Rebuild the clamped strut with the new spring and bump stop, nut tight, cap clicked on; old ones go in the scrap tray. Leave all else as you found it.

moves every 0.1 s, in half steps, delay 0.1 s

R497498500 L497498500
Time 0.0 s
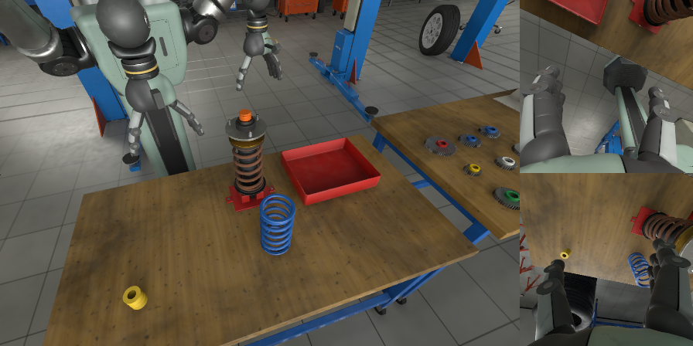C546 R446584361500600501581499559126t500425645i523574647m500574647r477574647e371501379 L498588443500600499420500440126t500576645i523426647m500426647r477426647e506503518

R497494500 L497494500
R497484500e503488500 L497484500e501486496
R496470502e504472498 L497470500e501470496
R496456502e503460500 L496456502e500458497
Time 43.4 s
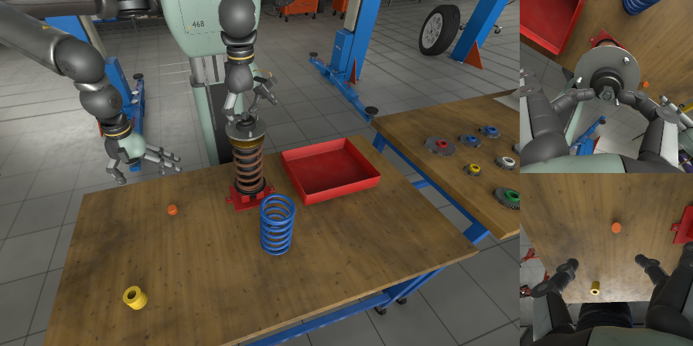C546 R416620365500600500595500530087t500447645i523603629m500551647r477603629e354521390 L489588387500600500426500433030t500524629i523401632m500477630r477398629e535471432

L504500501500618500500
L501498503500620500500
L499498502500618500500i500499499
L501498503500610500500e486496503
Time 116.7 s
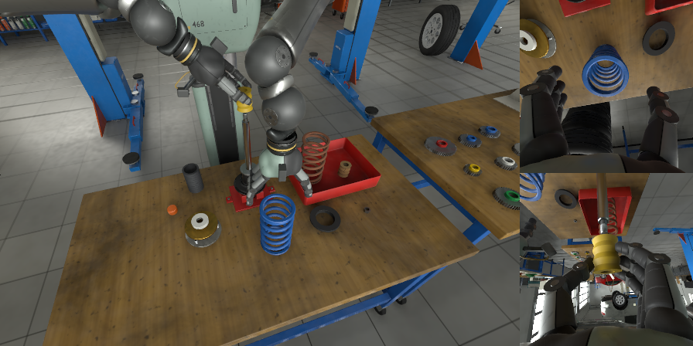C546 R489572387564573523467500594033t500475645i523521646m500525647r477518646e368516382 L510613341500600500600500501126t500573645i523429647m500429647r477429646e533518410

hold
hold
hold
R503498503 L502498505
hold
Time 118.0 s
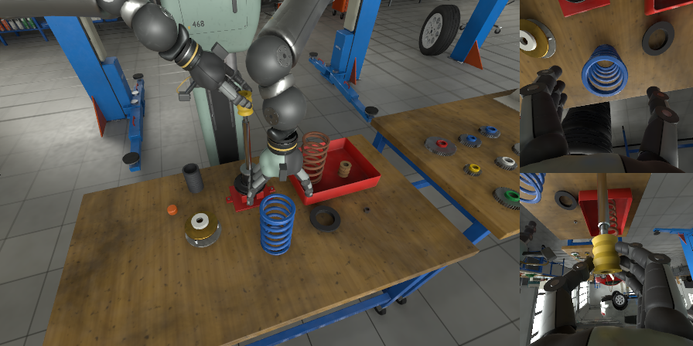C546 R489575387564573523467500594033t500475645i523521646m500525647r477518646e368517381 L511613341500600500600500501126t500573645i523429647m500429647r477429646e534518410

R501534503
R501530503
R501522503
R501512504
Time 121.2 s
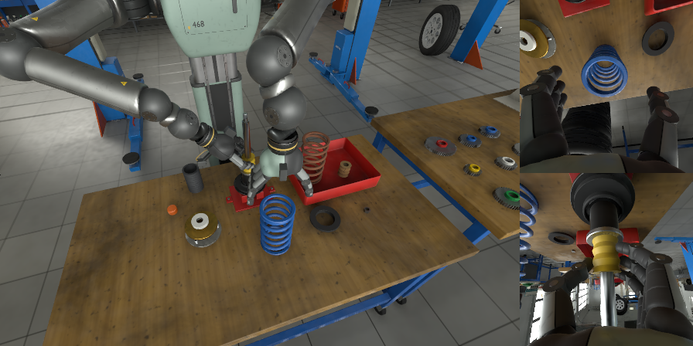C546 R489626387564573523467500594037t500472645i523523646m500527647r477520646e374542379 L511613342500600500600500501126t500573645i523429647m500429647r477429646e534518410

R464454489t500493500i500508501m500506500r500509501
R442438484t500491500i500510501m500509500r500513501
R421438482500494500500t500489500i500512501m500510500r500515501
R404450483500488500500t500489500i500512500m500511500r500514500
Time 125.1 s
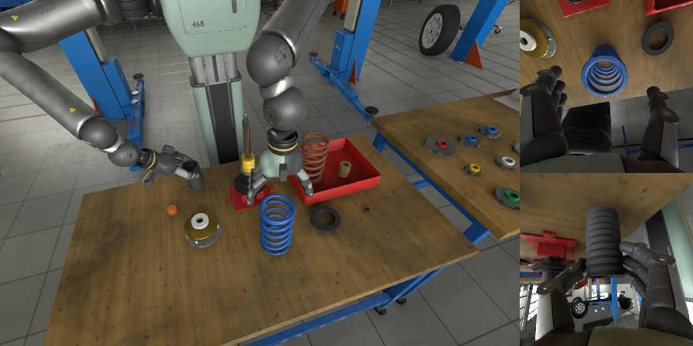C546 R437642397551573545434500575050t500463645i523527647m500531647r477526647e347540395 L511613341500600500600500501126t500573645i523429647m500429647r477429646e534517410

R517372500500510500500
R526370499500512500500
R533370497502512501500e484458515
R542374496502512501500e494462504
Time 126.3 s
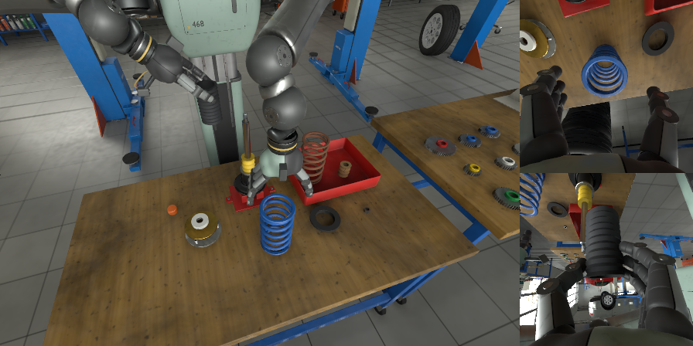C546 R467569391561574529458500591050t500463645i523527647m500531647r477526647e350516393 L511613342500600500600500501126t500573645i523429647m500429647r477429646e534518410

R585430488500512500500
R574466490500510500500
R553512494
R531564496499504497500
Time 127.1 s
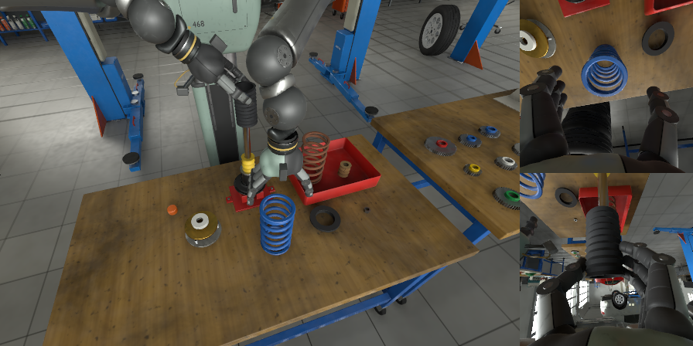C546 R489578387565573523467500594050t500463645i523527647m500531647r477526647e368519381 L511613342500600500600500501126t500573645i523429647m500429647r477429646e534518410

R501606504
R501580504e511538493
R499546502e508520496
R499518502e503506497
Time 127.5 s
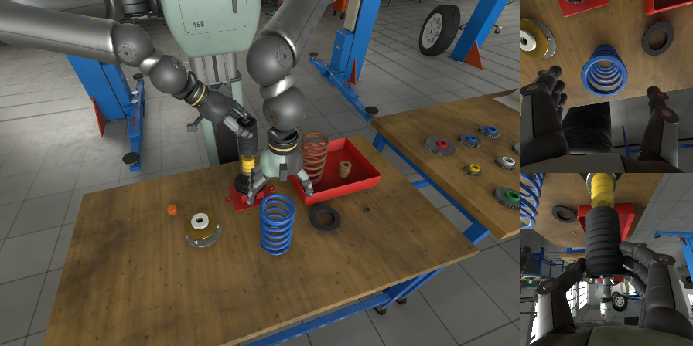C546 R489598387565573523467500594050t500463645i523527647m500531647r477526647e370527380 L511613341500600500600500501126t500573645i523429647m500429647r477429646e534518410

Re504504499
hold
hold
R499504504
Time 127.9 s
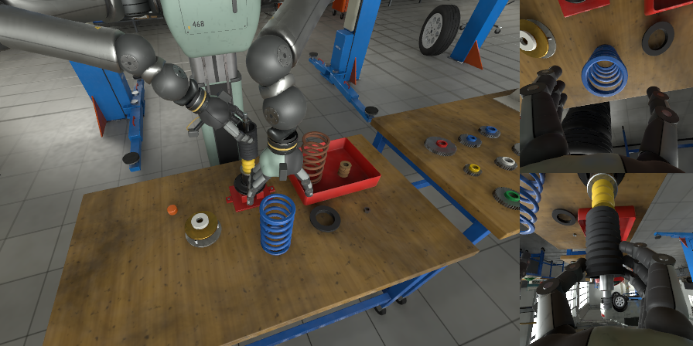C546 R489600387565573523467500594050t500463645i523527647m500531647r477526647e370528380 L511613342500600500600500501126t500573645i523429647m500429647r477429646e534518410

R496510505
R495518507
R498522506
R501534503
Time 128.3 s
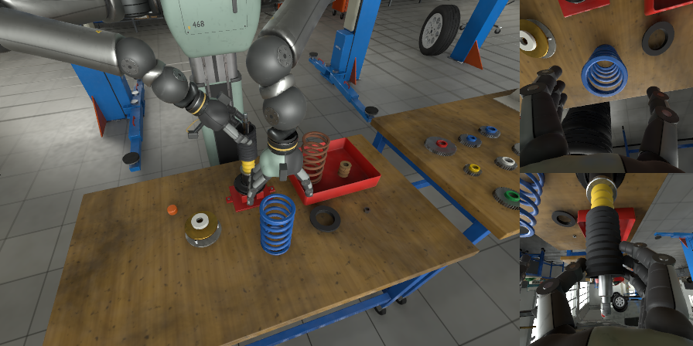C546 R488602388565573523467500594050t500463645i523527647m500531647r477526647e369529380 L511613342500600500600500501126t500573645i523429647m500429647r477429646e534518410

R501542503
R501542503
R501538503
R501530503
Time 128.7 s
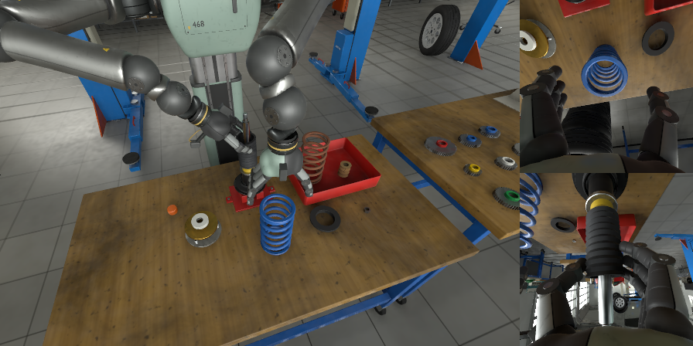C546 R488612388565573523467500594050t500463645i523527647m500531647r477526647e371535379 L511613341500600500600500501126t500573645i523429647m500429647r477429646e534518410

R501520503e513504494
R501508503e508498496
hold
hold
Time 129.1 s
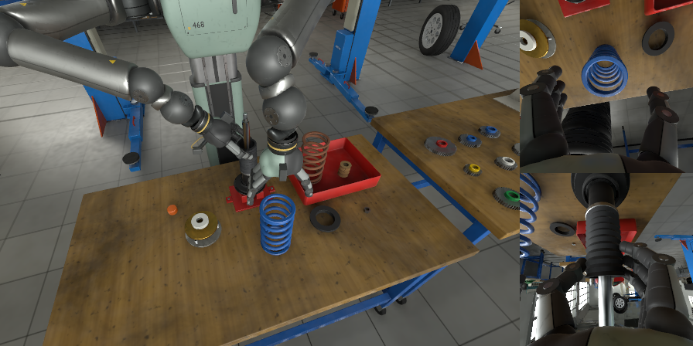C546 R488615388565573523467500594050t500463645i523527647m500531647r477526647e371535379 L511613342500600500600500501126t500573645i523429647m500429647r477429646e534518410

hold
L498510499499500502500t500498500i500502500m500501500r500502500
L496522494499500504500t500495500i500505500m500504500r500505500
L494540494500500506500m500504500
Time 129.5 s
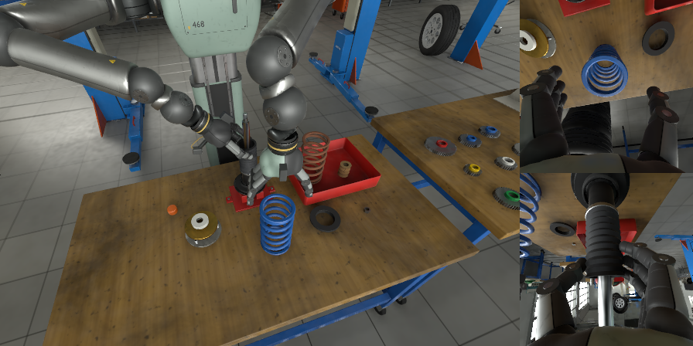C546 R488615388565573522467500594050t500463645i523527647m500531647r477526647e371535379 L511614341500600500600500501126t500573645i523430647m500430647r477430647e534518410

L495550496500500506500t500499500i500501500m500501500r500501500
L497546501t500495502i500502501m500502501r500502501
L501528503t500499500i500501500m500501500r500501500
L503512503t500498500i500502500r500502500
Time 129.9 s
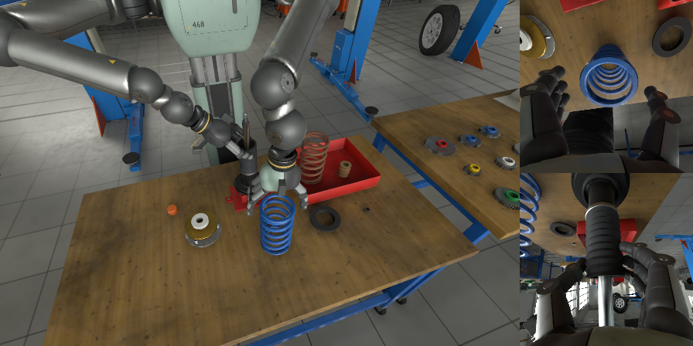C546 R488615388565573523467500594050t500463645i523527647m500531647r477526647e371535379 L510624340496600500600504501117t500568646i523434647m500433647r477434647e531527408

L501504504t500494501i500503500m500503500r500504500
Lt500501500i500499500m500499500r500499500
Lt500502499
Lt500502499i500501500m500500499r500501500
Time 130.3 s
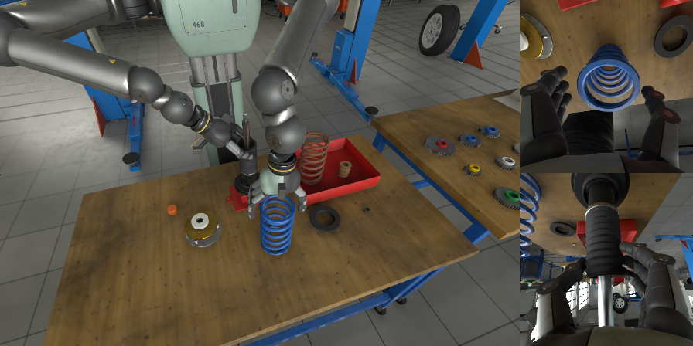C546 R488615388565573522467500594050t500463645i523527647m500531647r477526647e371535379 L509625340496600500600504501116t500567646i523434647m500434647r477434647e531527408

Lt500497499i500505500m500505500r500506500
Lt500492500i500509500m500508500r500510500
L502498505t500490500i500510500m500510500r500511500
Lt500491500i500511500m500511500r500511500
Lt500493500i500511500m500511500r500511500
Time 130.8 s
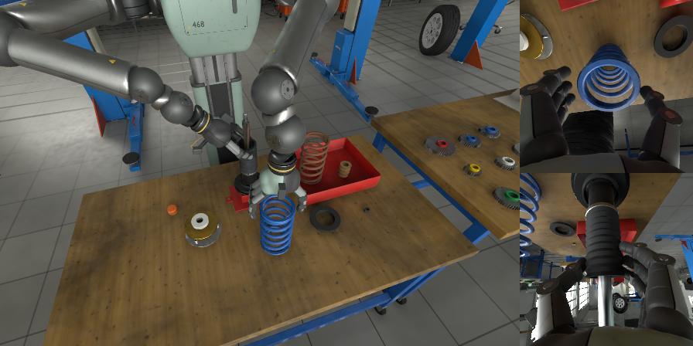C546 R488615388565573522467500594050t500463645i523527647m500531647r477526647e371535379 L510625340496600500600504501101t500561646i523443647m500442647r477444647e532527408

Lt500499500i500511500m500511500r500511500
Lt500507500i500511500m500499500r500511500
Li500511500r500499500
Lt500489500i500502500m500504500r500503500
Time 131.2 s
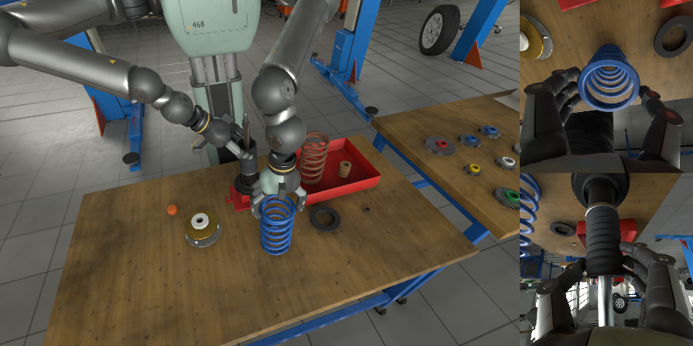C546 R488615388565573522467500594050t500463645i523527647m500531647r477526647e371535379 L509625340496600500600504501093t500560646i523455647m500450647r477455647e532527408

Lt500464498i500513498m500517499r500514498
Lt500446490i500523496m500527498r500525496
Lt500444486i500530494m500530496r500530494
Lt500443484i500534493m500534495r500534493
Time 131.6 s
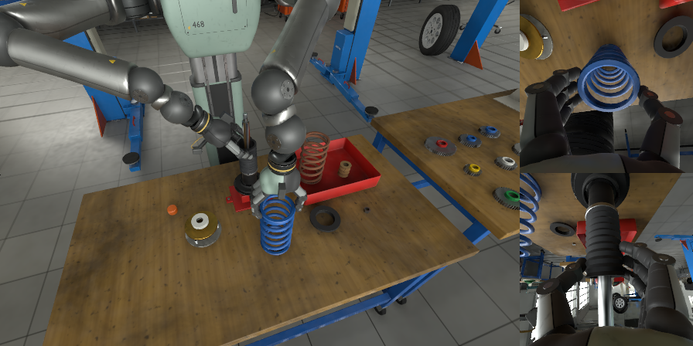C546 R488615388565573522467500594050t500463645i523527647m500531647r477526647e371535379 L510625340496600500600504501087t500555645i523456647m500451647r477456647e532527408

hold
hold
hold
hold
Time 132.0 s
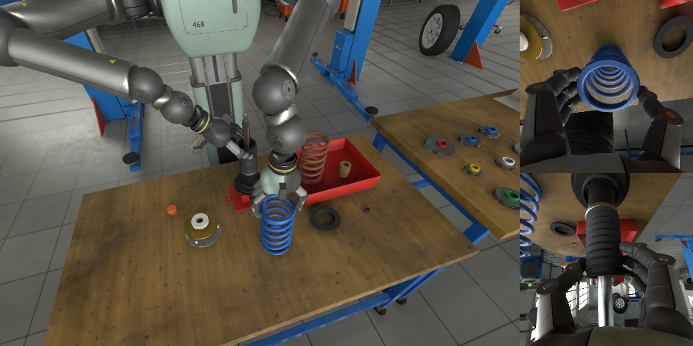C546 R488615388565573522467500594050t500463645i523527647m500531647r477526647e371535379 L510625340496600500600504501086t500554645i523457647m500451647r477456647e532527409

hold
hold
hold
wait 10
L497492503
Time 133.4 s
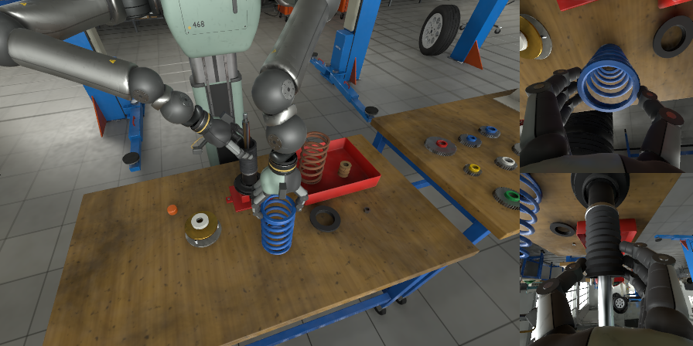C546 R488615388565573522467500594050t500463645i523527647m500531647r477526647e371535379 L510625340496600500600504501086t500554645i523457647m500451647r477456647e532527408

L497486503
L499480504
L501474503
L503472503
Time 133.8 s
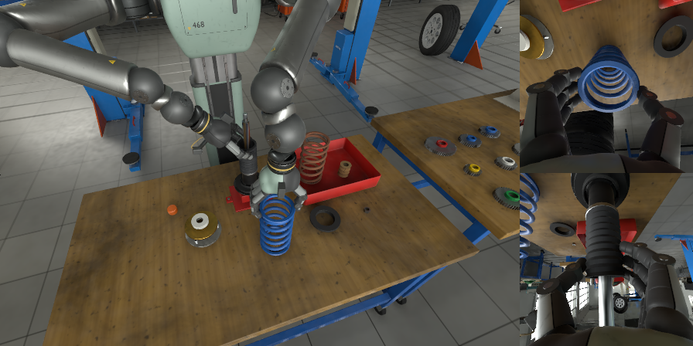C546 R488615388565573523467500594050t500463645i523527647m500531647r477526647e371535379 L509624340496600500600504501086t500554645i523458647m500451647r477456647e532526409

L501470504
hold
hold
hold
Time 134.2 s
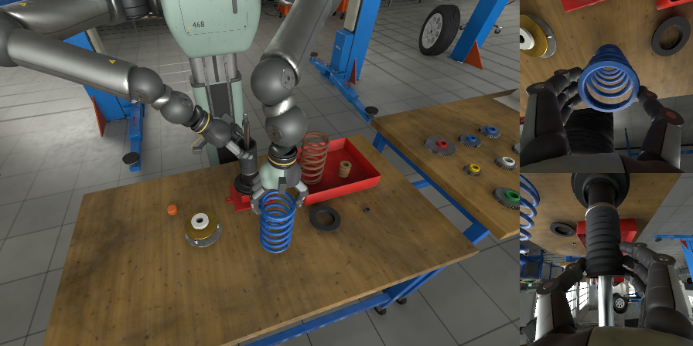C546 R488615388565573523467500594050t500463645i523527647m500531647r477526647e371535379 L509621340496600500600504501086t500554645i523458647m500451647r477455647e533524409

hold
Rt500509499i500495499m500493499r500497499
R501500503500498500500t500503500i500498500m500498500r500499500
Rt500499500i500501500m500501500r500501500
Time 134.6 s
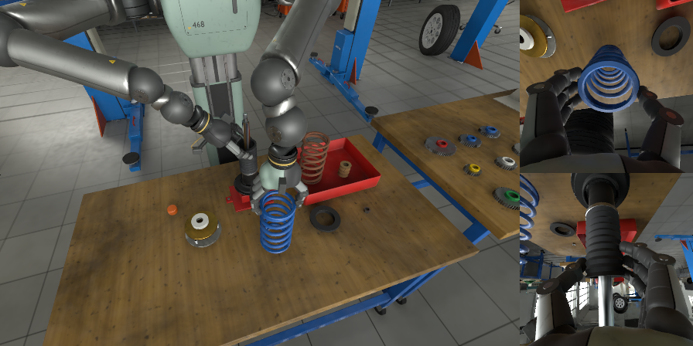C546 R488615388565573523467500594051t500463645i523527647m500531647r477526647e371535379 L509621340496600500600504501086t500554645i523458647m500451647r477455647e532524409

R499498502499500502500 L502490505
Rt500499500i500501500m500501500r500501500 L502482505
Rt500499500i500501500m500501500r500501500 L502468505
Rt500497500i500503500m500503500r500503500 L499446508
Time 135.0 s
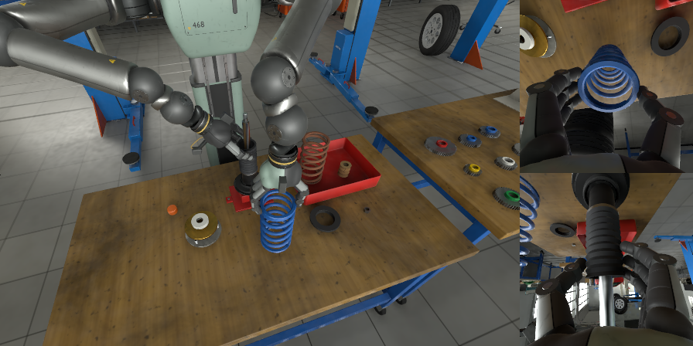C546 R488615387564573523467500594054t500461645i523529647m500533647r477528647e372535379 L510619340496600500600504501086t500554645i523458647m500451647r477455647e533522409

R501496504t500493500i500508500m500507500r500508500 L498424512
R493488502t500491500i500514500m500510500r500515500 L495398520e510438512
R482476498500502500500t500489500i500515500m500511500r500516500 L492382529e513426517
R465456492t500489500i500514500m500512500r500515500 L487376536e511422523
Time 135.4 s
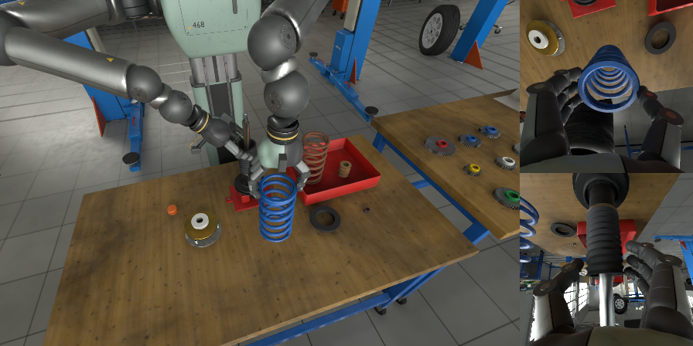C546 R486613387564573523467500594072t500453645i523541647m500542647r477541647e369534380 L508600343496600500600504501086t500554645i523458647m500451647r477455647e537510412

R448438486500504500500t500488500i500513500m500512500r500513500 L486374540e503414529
R432436476497524508500t500488500i500512500m500512500r500512500 L485374541e494408534
R427448465496550518500t500488499i500512499m500511499r500511499 L484376543e488410538
R434480453498570525500t500487499i500511499m500511499r500511499 L484378543e483414543
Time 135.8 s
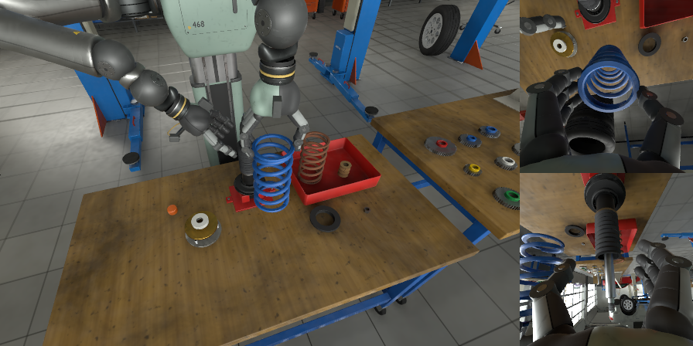C546 R474602382564576513480500598096t500441645i523555647m500555647r477555647e359528385 L505578349496600500600504501086t500554645i523458647m500451647r477455647e539495417

R444514444501582528500t500488500i500511500m500511500r500511500 L484380543e477420545
R456540440506588532500t500489500i500511500m500512500r500512500 L486378544e472418554
R467550444510590531500i500511500m500510500r500511500 L483380547e470424555
R474556448515592529500t500496500 L480382555e470426561
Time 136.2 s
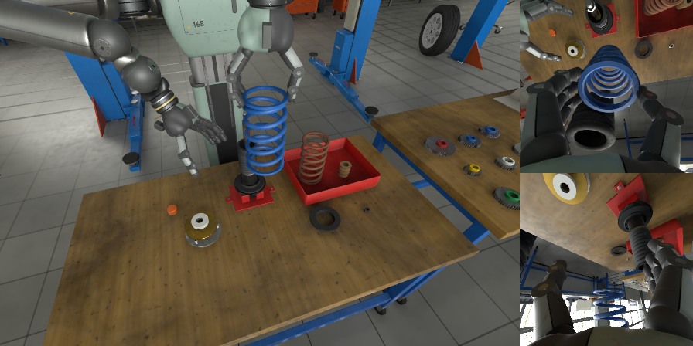C546 R462608367541589480547498588126t500426645i523571647m500571647r477572647e361523384 L501550360496600500600504501086t500554645i523458647m500451647r477455647e535472431

R477560451518590526500i500503500 L475390563e474438561
R478566456522590523500m500501500 L469406576e485444565
R481568459524590517500 L465428585e498452565
R483578464528592512500 L467452586e510466555
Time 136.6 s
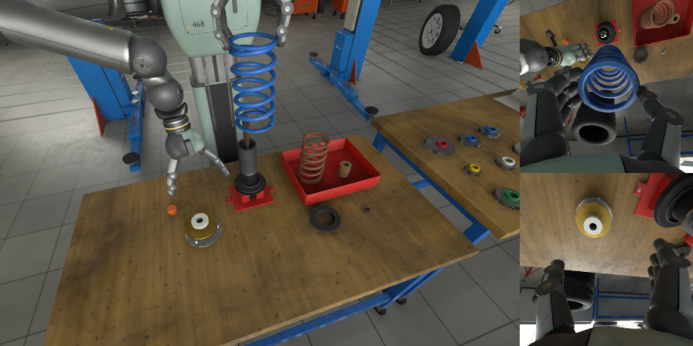C546 R456623357510597479592499539126t500424645i523574647m500574647r477575647e381525375 L494531375496600499600504501086t500554645i523458647m500451647r477455647e533459446

R485584469529588508500 L471474575e517482536
R490588475527578503500 L479498552e521496514
R492588482522568499500 L487516531e522508497
R494568492513544498500 L494526517e519512490
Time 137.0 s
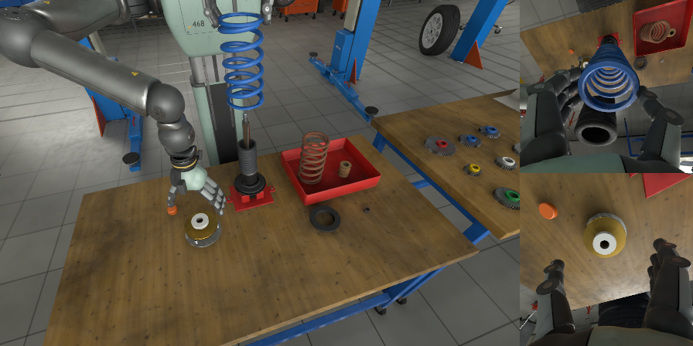C546 R453640352500600496599500486126t500424645i523574647m500574647r477574647e390534373 L490530386496600500600504501086t500554645i523458647m500451647r477456647e537457451

R498540499505520498500 L497520508e512510490
R501514503501508498500 L500508506e505506493
R501502504 Le499504497
hold
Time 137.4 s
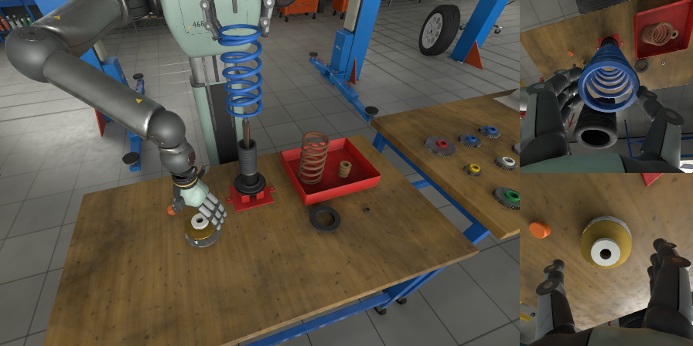C546 R453648351500600501596500470126t500424645i523574647m500574647r477574647e392542374 L489535387496600500600504501086t500554645i523458647m500451647r477455647e540459449

hold
hold
hold
L501504504
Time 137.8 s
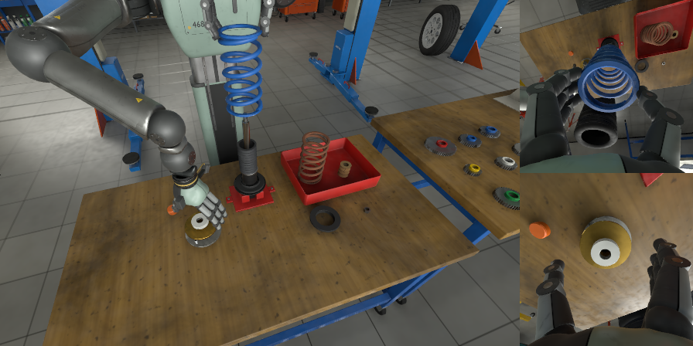C546 R453648351500600500596500471126t500424645i523574647m500574647r477574647e392542374 L489535387496600500600504501086t500554645i523458647m500451647r477455647e540460449

L498518506
L500542506
L501564504e515528469
L503586503501500498500e518536462
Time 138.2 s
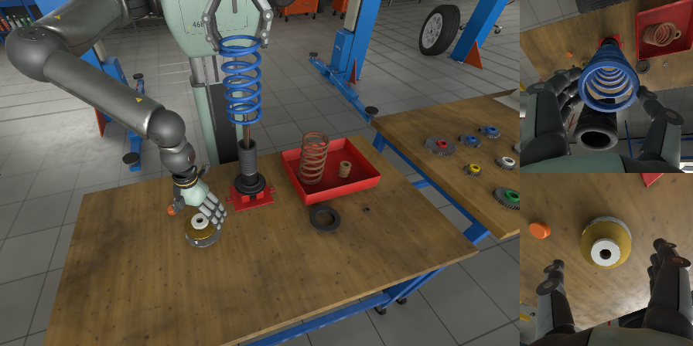C546 R453648351500600500596500471126t500424645i523574647m500574647r477574647e392542374 L489545387496600500600504501086t500554645i523458647m500451647r477456647e544464444

L501598503e516542457
L501602504e516546457
L501600504e511548457
L501598504e507548456
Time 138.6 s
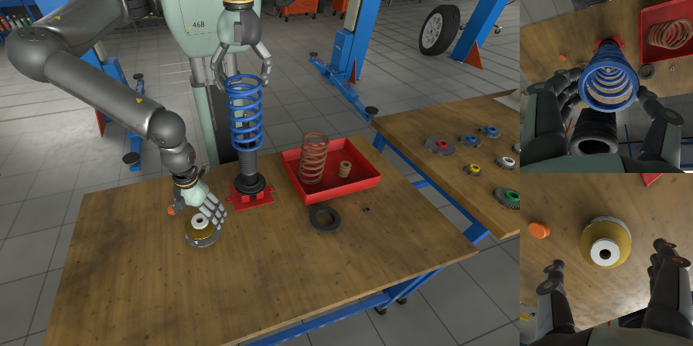C546 R453648351500600500596500471126t500424645i523574647m500574647r477574647e392542374 L489568387497600501600503501086t500554645i523458647m500451647r477455647e547474435

L500598506e503550456
L500598506e500552460
L502590505e496552463
L501568503e497542471
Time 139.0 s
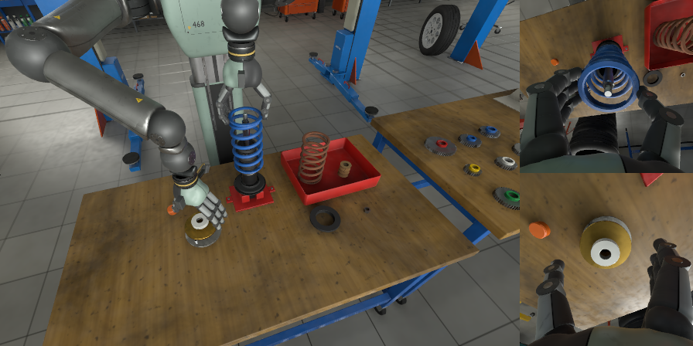C546 R453648351500600500596500471126t500424645i523574647m500574647r477574647e392542374 L489591387497600501600503501086t500554645i523458647m500451647r477455647e547485426

L501544504e499530480
L501522504e498518489
L501510504e496510492
L501504503e497506497
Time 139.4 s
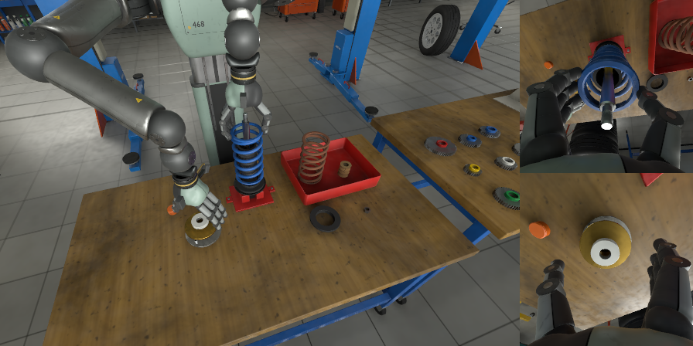C546 R453648351500600500596500471126t500424645i523574647m500574647r477574647e392541374 L489599387497600501600503501086t500554645i523458647m500451647r477455647e547489423

L501500503e499504497
L501498503e499502497
L501496503e499502497
L501496504e498502499
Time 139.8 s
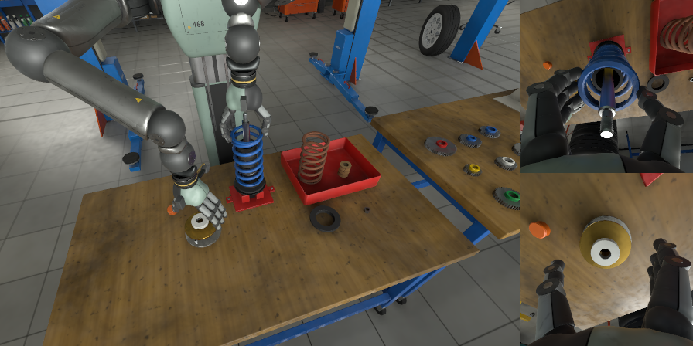C546 R453648351500600500596500471126t500424645i523574647m500574647r477574647e392541374 L489601387497600500600503501086t500554645i523458647m500451647r477455647e546491422

L501496504e498502499
L501494504e498500499
Le498500499
hold
hold
